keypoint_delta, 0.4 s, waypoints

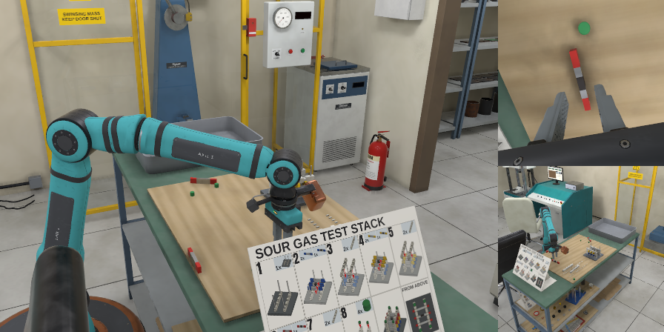R 93 677 1052, 0 100 0, -48 0 88, 34. Base. Camera 758, 0 39 92, 100 -1 0

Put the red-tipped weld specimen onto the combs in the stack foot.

R502546502499499498498499498 B500500500
